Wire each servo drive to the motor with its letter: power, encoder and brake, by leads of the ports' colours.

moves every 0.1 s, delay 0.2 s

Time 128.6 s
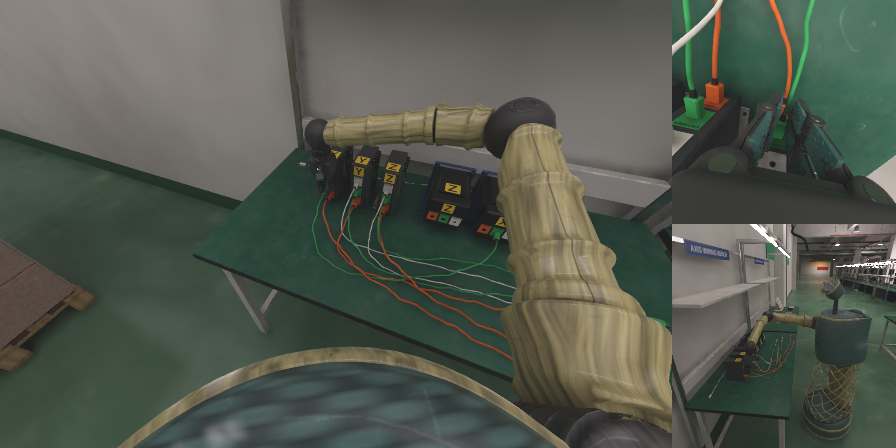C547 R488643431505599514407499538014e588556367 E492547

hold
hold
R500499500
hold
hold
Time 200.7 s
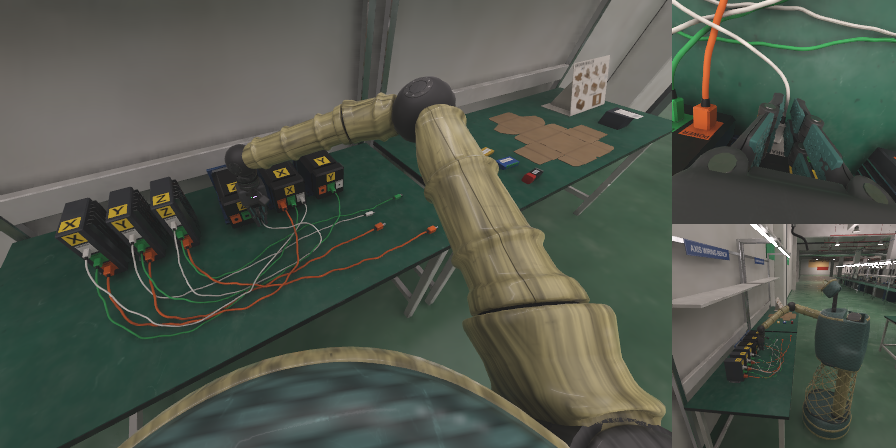C546 R431651401499600502412500453011e539549371 E492547

R495500511
R494500513
R499501501501500500500
R500501501502500501500
hold
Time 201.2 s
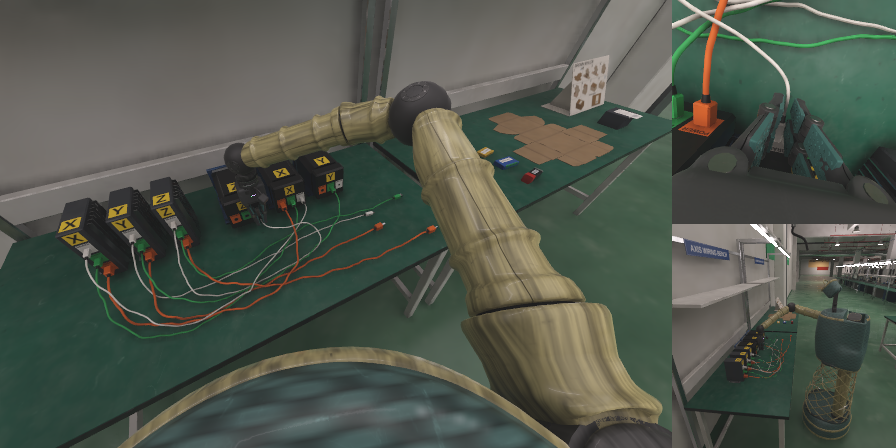C546 R431651401500600501412500453012e538549371 E492547

hold
hold
R499500501
R499499501501501501500
R500499500
R501499499
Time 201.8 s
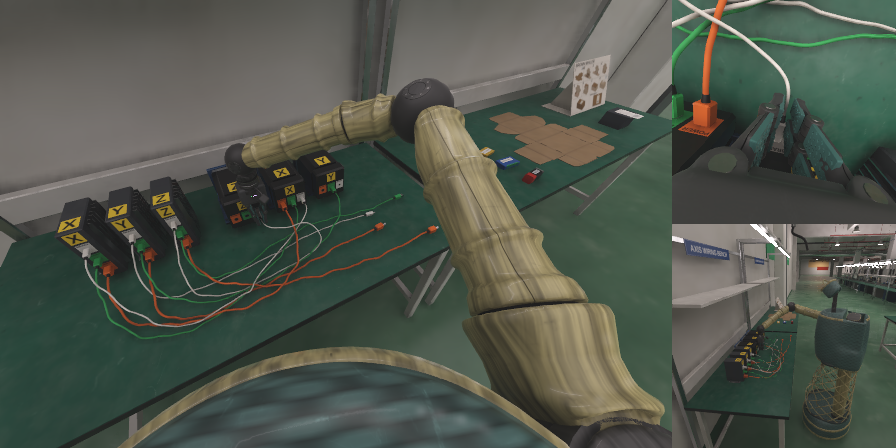C546 R431651401499600502412500453011e539549370 E492547

hold
R501499499501500500500
hold
hold
R500499499
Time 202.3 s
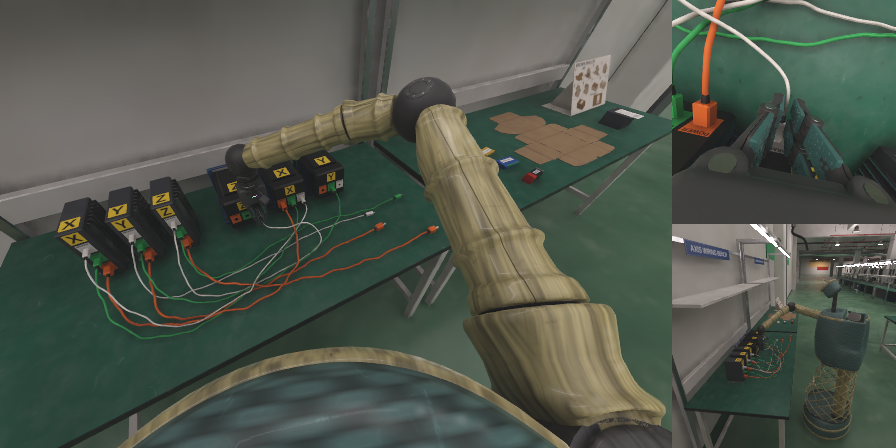C547 R431651401499600503412500453011e540548370 E492547

R500499500500501500510
hold
R500500500
hold
hold
hold
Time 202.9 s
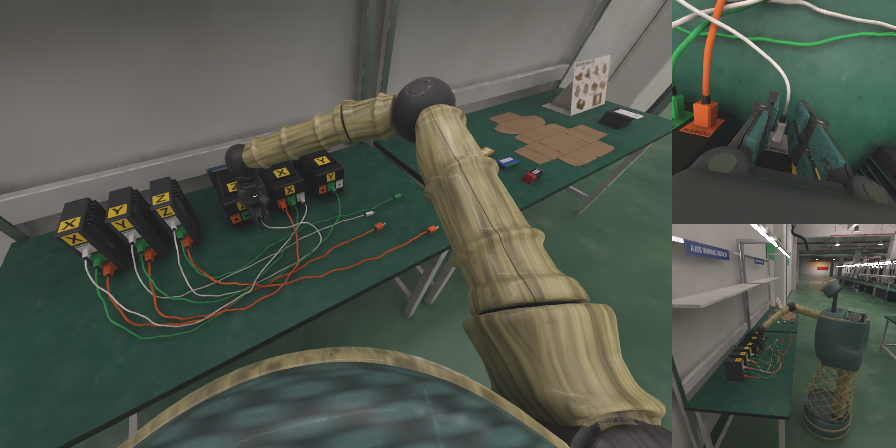C546 R431651401499600503411500454022e540548370 E492547

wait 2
R503491494
R508481488500500500538e513486498
R519473486e524481497
R531473490500502500500e534479496
R544479501500508500500e543480495
R553488511499513500500e547487495
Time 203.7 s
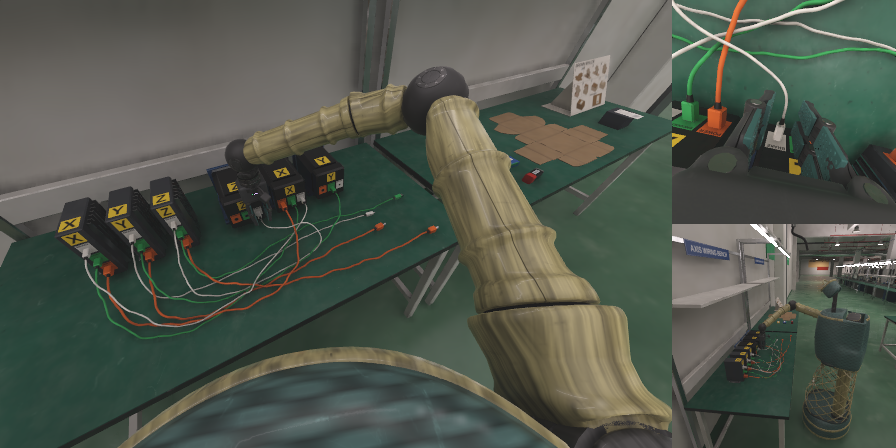C546 R437643397498600503411500454057e550540369 E492547

R557495519499518500500e546493495
R557498523499521499500e544495494
R557499524499522499500e541497493
R557501523500522499500e540496491
R557500524500522500500e539497490
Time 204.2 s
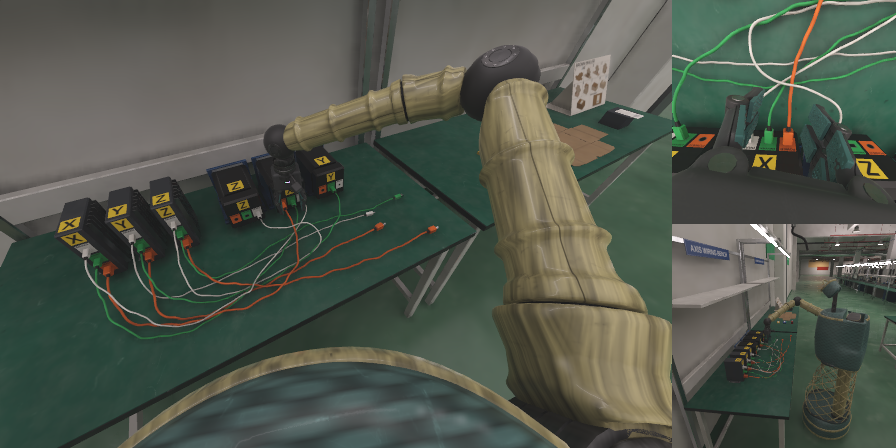C547 R466638405499600503401500483060e575536365 E492547

R556499524500523500500e537499490
R556500524500523499500e535499489
R556500523500522499500e533499488
R556499523500522500500e532500488
R557499524500522500500e530501488
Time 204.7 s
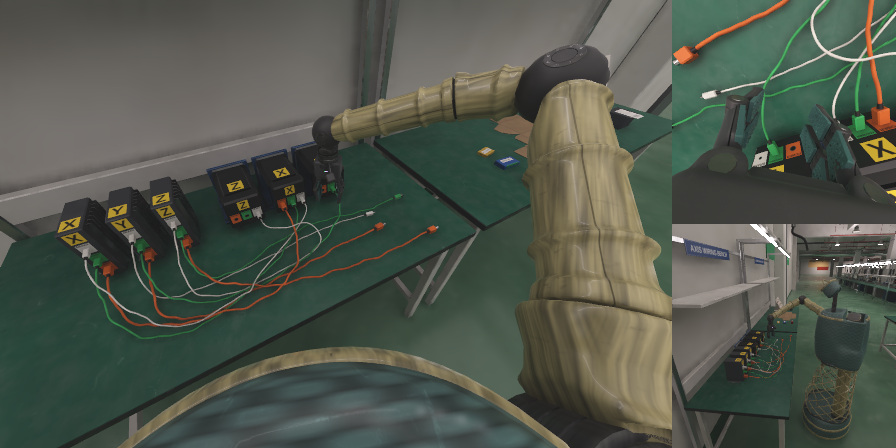C547 R498638418501600503404500527060e595535359 E492547

R557500524500522499500e528502488
R556501523500522499500e526504489
R555501523500522499500e523504490
R555504523500522500500e521506491
R554511523500522500500e518509493
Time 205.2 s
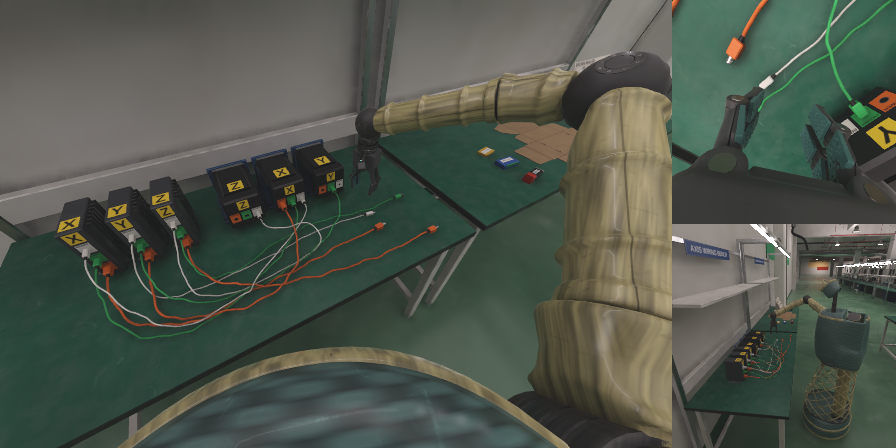C547 R530638431502600502423500564060e611536353 E492547

R552519522500521499500e514513496
R545526519501517499500e510516499
R537530515501512499500e507517501
R525525510501506500500
R514516507501502500500
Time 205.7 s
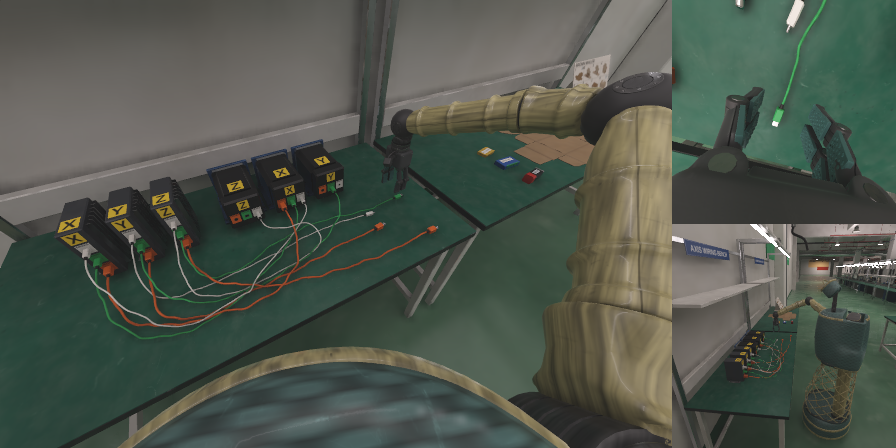C547 R557648443502600501452500588060e618544351 E492547

R506508503
hold
hold
hold
hold
